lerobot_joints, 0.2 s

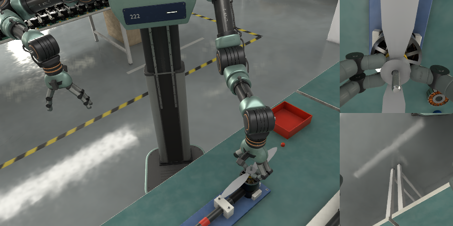R joints -19 80 136 69 -83 -45, 322 -352 294, 0 0 -100, 0 100 0, 126, tips 0 -75 146, 12 74 147, -12 74 147. L joints 27 4 64 4 -92 36, 561 271 113, 0 0 -100, -79 -62 0, 23, tips 0 22 129, 12 -19 131, -12 -18 131. Torso joints 889. Base. Camera 1121 46 868, -77 -3 -64, 4 99 -10
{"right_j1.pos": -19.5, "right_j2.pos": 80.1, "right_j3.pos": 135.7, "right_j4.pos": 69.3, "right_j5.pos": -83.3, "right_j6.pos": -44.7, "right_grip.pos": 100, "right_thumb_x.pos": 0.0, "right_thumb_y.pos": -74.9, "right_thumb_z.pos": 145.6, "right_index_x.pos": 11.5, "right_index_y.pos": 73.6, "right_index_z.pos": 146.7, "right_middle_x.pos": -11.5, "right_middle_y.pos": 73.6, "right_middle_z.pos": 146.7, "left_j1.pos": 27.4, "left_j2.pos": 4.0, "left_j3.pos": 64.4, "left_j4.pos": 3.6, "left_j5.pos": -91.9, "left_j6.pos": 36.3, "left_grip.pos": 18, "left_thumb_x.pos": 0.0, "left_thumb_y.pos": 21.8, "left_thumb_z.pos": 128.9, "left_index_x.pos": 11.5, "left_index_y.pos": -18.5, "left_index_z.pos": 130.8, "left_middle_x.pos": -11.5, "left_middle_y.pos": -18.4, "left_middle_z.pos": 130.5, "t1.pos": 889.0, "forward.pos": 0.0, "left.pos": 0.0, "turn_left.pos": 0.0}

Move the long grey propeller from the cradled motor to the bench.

{"right_j1.pos": -19.6, "right_j2.pos": 80.3, "right_j3.pos": 135.8, "right_j4.pos": 69.3, "right_j5.pos": -83.1, "right_j6.pos": -44.7, "right_grip.pos": 100, "right_thumb_x.pos": 0.0, "right_thumb_y.pos": -74.9, "right_thumb_z.pos": 145.6, "right_index_x.pos": 11.5, "right_index_y.pos": 73.6, "right_index_z.pos": 146.8, "right_middle_x.pos": -11.5, "right_middle_y.pos": 73.6, "right_middle_z.pos": 146.8, "left_j1.pos": 27.2, "left_j2.pos": 4.2, "left_j3.pos": 68.7, "left_j4.pos": 3.8, "left_j5.pos": -96.1, "left_j6.pos": 36.5, "left_grip.pos": 7, "left_thumb_x.pos": 0.0, "left_thumb_y.pos": 15.5, "left_thumb_z.pos": 126.6, "left_index_x.pos": 11.5, "left_index_y.pos": -12.4, "left_index_z.pos": 128.4, "left_middle_x.pos": -11.5, "left_middle_y.pos": -13.0, "left_middle_z.pos": 127.9, "t1.pos": 889.1, "forward.pos": 0.0, "left.pos": -0.1, "turn_left.pos": 0.0}
